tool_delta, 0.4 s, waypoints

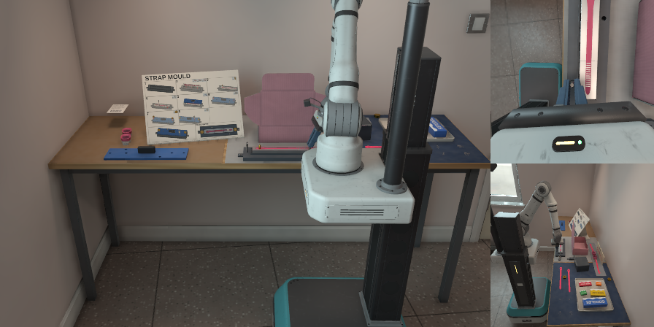R 248 767 1677, -39 92 -3, -8 -1 100, 9. Base. Camera 839, -1 45 89, 100 1 0

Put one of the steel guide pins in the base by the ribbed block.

R498500505501500501491 B500500500
